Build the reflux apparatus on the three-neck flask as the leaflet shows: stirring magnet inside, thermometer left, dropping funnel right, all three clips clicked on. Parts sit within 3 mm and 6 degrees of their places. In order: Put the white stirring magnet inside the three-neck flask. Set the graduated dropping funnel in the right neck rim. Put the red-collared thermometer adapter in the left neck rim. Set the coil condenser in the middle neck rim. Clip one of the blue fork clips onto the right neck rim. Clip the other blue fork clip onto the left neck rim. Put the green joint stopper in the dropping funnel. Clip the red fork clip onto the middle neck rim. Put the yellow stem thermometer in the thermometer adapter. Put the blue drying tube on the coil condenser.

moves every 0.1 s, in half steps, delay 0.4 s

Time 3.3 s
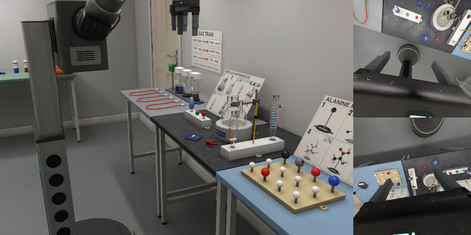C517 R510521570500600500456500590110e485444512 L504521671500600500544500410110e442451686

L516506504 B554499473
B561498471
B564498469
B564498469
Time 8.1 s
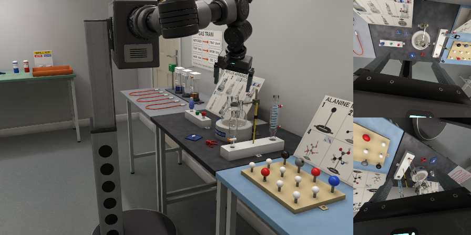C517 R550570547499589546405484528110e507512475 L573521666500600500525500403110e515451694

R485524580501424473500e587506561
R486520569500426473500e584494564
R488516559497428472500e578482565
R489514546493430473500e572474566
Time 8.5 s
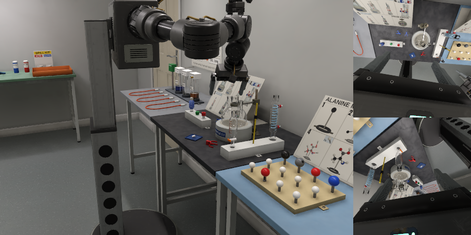C517 R548580567488587548403501475110e525521485 L573521667500600500525500403110e515451694

R494512533491432473500e566464566
R497510519490436476500e559454562
R502506510488440476500e549450558
R507502502486446477500e542448553
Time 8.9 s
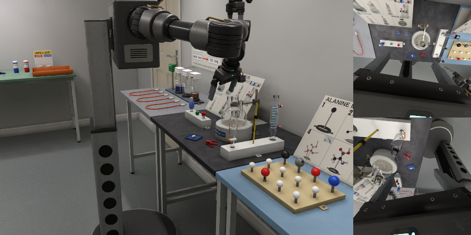C517 R545584581483591538432517429110e541518498 L573521667500600500525500403110e515451694

R509500496484450479500e535448551
R510500491485454483500e527450549
R514498488486460485500e520452540
R515496486486466485500e516456539
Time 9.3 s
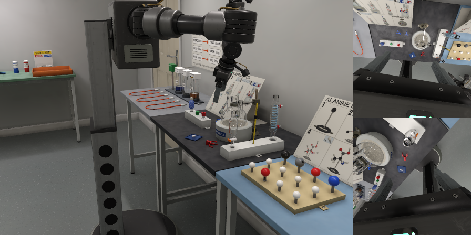C517 R545585585485596523474518405110e552508511 L573521667500600500525500403110e515451693

R513494484487472489500e512460530
R511494487489478490500e508466525
R510496489492484494500e504474517
R506496492493488496500e505484511
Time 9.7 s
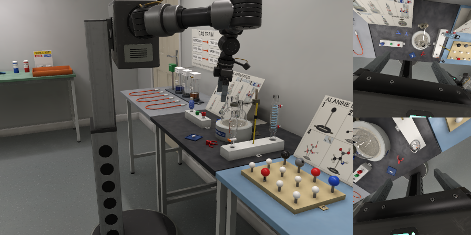C517 R548586583493599509507509401110e556498520 L573521667500600500525500403110e515451693

R505498497e503490512
hold
R500500500500500500500
hold
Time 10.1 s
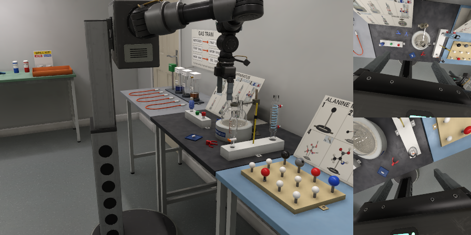C517 R550584580498600501522502403110e557493524 L573521667500600500525500403110e515451694

hold
R510508500500496498483 L488526495498512500495e500500518
R521518501500490498460 L476556487498526500479e502506534
R533530502501486498460 L467584482497540503500e510522547
R540536502501482498460 L460600479495552503482e520536547
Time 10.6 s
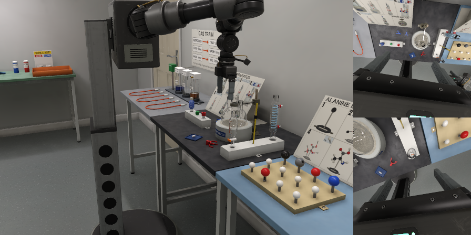C517 R550584580498600500524500403110e558492525 L573521667500600500525500403110e515451693

R537534501500484500460 L454612474492562502500e523544544
R529526499500488500470 L454614472492566502483e525548533
R515512500 L451612471490570502500e526552522
R504504499500498498500 L448614472490574500482e528556514
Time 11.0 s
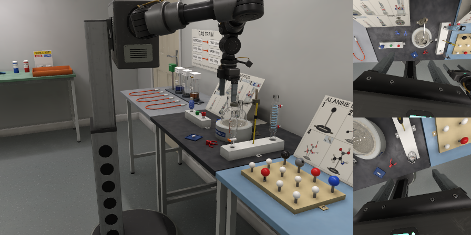C517 R555589580500600500531500405087e558496525 L568534664499600499504499400082e517455702

L448614474489576499500e529558507
L448614474487576499490e529560501
L448614474487578499500
L450612473487578497500
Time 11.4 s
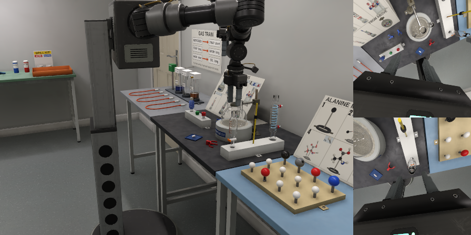C517 R560593580500600500538500408050e559498525 L558558658495600494456493410051e522466707

L448614474486578495500
L446612474486578493500e523574478
L449610476486574493500e521592486
L447614476484574494500e517610496
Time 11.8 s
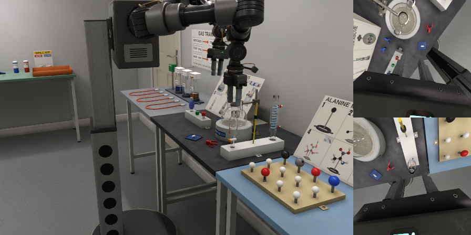C517 R560593580500600500539500408050e559498525 L547581652492599489416487448034e529479705

L449614478484570494500e513618503
L449614478485566491500e503630503
L453606477485560491500e493630506
L454602481488552493500e485626506
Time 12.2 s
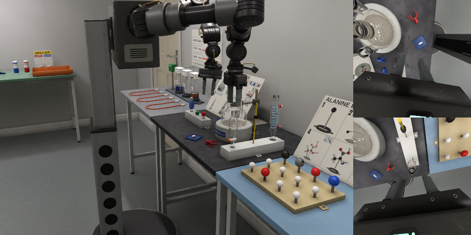C517 R560593580500600500539500408050e559498525 L536605647488598485401488501034e533498703

L463582483490538494500e482600500
L472564486495526495500e483576498
L486534493497514497500e488546501
L495512497e496514501
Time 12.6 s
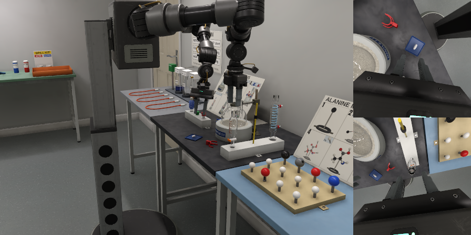C517 R560593580500600500538500408050e559498525 L526629642485597480412496547034e532525704

Le500498500
hold
R498502500 L500502500
R499514502 L500514500
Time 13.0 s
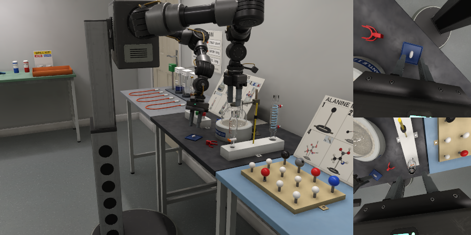C517 R560593580500600500538500408050e559498525 L521640640484597480420500560034e530536704

R500528502 L499528496500502500500
R502544501502498500500 L499542496e488540493
R502552500502498500484 L497550495500504500492e483550496
R500544500 L495544497e483546498
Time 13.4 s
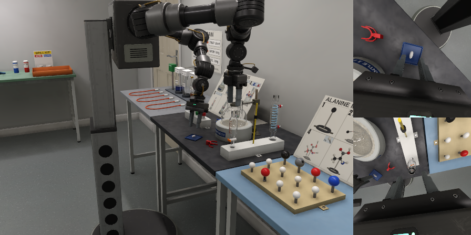C517 R560594580500600500538500408050e559499526 L521640640485597479420500560034e530536703

R500530500500500500500 L497530497e488528495
R500514502 L500514500
hold
L498500500
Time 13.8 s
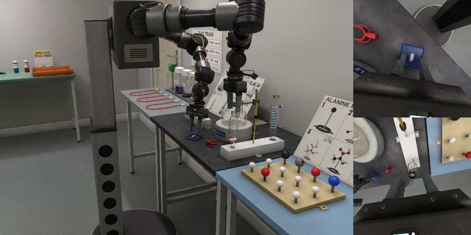C517 R561603580500600501539500408050e560506526 L521649639484597480422500562029e527545702

R498500500500500500481 L498500500500500500483
hold
hold
R500502500 L500500500500500500497
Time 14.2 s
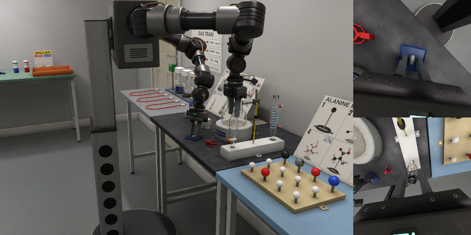C517 R561606580500600501539500408034e560507527 L521652639484597480422500562026e526547701

R500502500500500500493 L500500500500500500497
R500502500500500500504
hold
hold
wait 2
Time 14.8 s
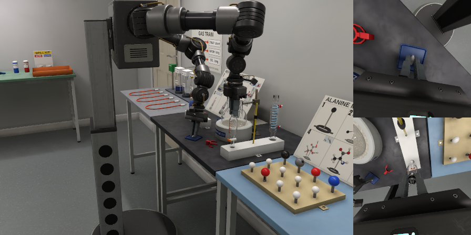C517 R561606580500600501539500408020e560507527 L521652639484597480422500562010e526547701

L500490500
L500478500
L500466500
L502456500500498500500
L513444501500490500500
L527430501502478500500
L549418504504466499500e516440516
L565408504504458499500e516432516
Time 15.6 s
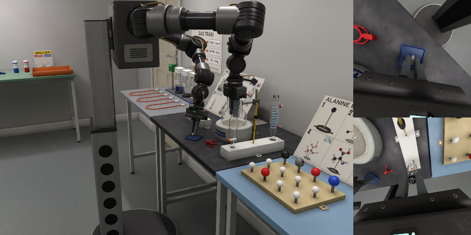C517 R561606580500600501539500408020e560507527 L520647639484597480421500562010e527543703

L573406504502452500500e513434517
L575408504502448500500
L578408505502446500500
L580408505500444500500
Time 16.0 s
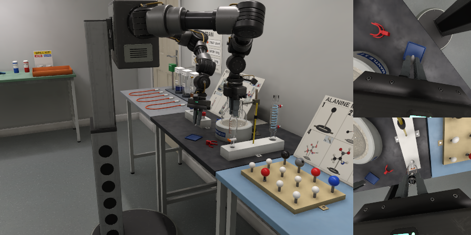C517 R561606580500600500539500408020e560507527 L528631639489597479412500547010e530531707

L584410506498444500500
L586420505498448499500
L592434506498452499500
L592452506496458499500e507468486
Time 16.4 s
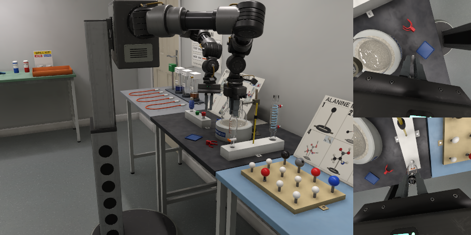C517 R561606580500600501539500408020e560507527 L544612640498597477401500510010e532519711

L580476505496468499500
L559492504498478499500
L529502501
L511500501
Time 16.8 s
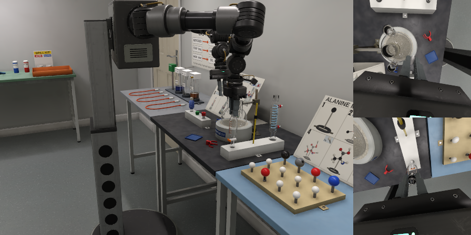C517 R561606580500600500539500408020e560507527 L562596641507597476404500474010e532510710

L502500501500500500500
hold
hold
L500512500
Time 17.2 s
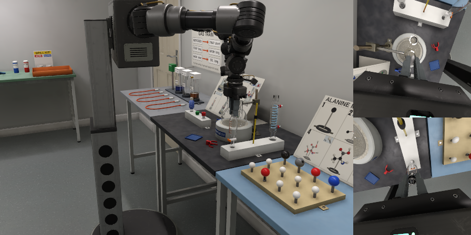C517 R561606580500600501539500408020e560507527 L572594642510597476408500461010e533510708

L502522501
L502524501
L500518500
hold
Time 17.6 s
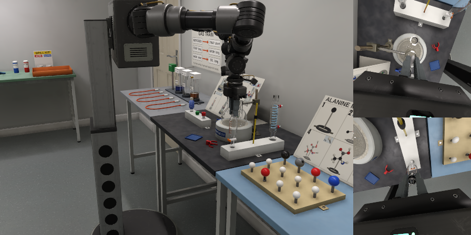C517 R561606580500600501539500408020e560507527 L572594642510597476408500461010e533510707

hold
L500500500
hold
R500500500 L500500500500500500515
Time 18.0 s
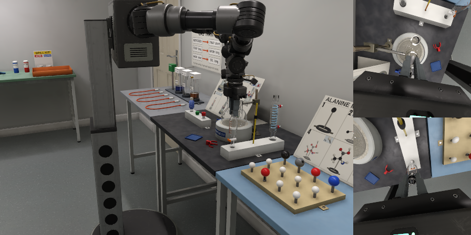C517 R561606580500600501539500408020e560507527 L572599642510597476408500461010e533513707

R500490500
R500476500
R500462500
R499450502 L498498500
R503438514
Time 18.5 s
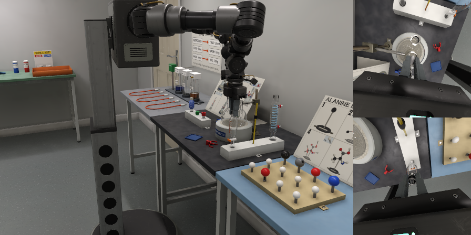C517 R561606580500600500539500408020e560507527 L572599642510597476408500461019e533513707

R509430529 L499498502
R515424550 L499490504
R519424567e509430562 L500480506
R521422577e506420575 L496466509
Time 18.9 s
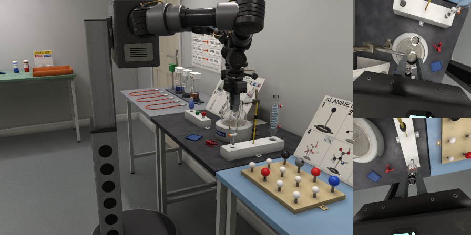C517 R561597581500600501539500408020e560500526 L572599642510597476408500461025e533513707

R523422577e501428572 L491460515500500500504
R524422579e501444568 L479468532504502499500
R523428577e497448571 L463492550509506502510
R524432581e488436577 L449526568511512503500
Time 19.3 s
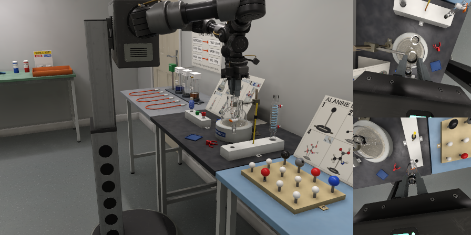C517 R564582591500600500539500408020e561487537 L572596643510597476408500461025e533511709

R527436584e485440582 L438556582513514503506
R529448590e488460585 L431574587516516504500
R530464587 L433576585517516504507
R526484570 L434576581517516504500e483530537
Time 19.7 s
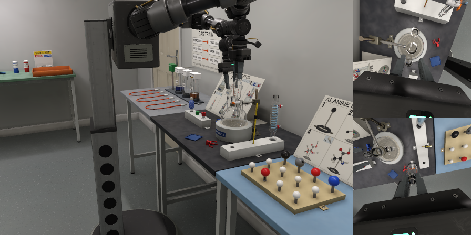C517 R569566607500600500539500408020e560474553 L567591650509597479407501464035e531508717

R519496551 L433576579516516504503e481534538
R511500526 L438572573514514505500e479536538
L441570568512512505500e480536534
L452556557509508504500e481530530
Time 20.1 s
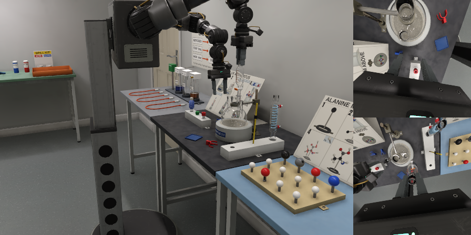C517 R575557626500600500539500408020e558469570 L553607668505599490403502475048e527515727

L465542540505506503500
L483522521
hold
L500500500502500500500
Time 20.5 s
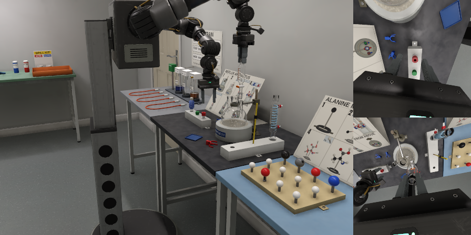C517 R577557631500600500539500408020e558469574 L541621683501600498401501485051e522522734

hold
hold
R500506500 L500514500
R502514501 L500530500
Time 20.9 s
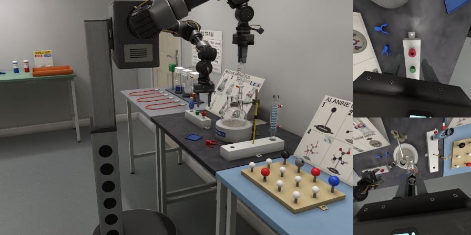C517 R577557631500600500539500408020e558469574 L537626687500600500401500486051e521524736

R502522501500502500500 L500544500
R502526501 L502548500498500500486
R500528500 L500542498
R498526500 L498530499500500500500
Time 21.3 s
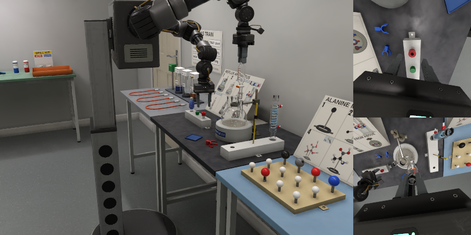C517 R577557630500600501539500408020e559470574 L537628687500600500401500487051e521526735

R498522500 L500516500
R498518499
hold
R500502500
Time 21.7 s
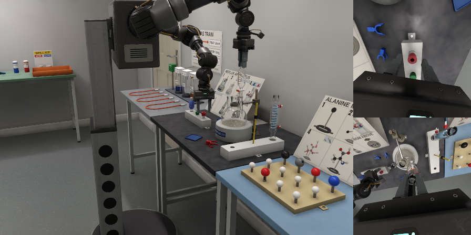C517 R577563631500600500538500408020e560474574 L538637687500600500401500486039e520532734

hold
L500500500500500500481
hold
hold
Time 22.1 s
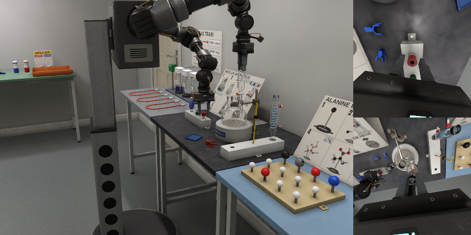C517 R577566631500600501538501408020e561475574 L537638687500600500401500486037e520533734

hold
hold
L500500500500500500494
hold
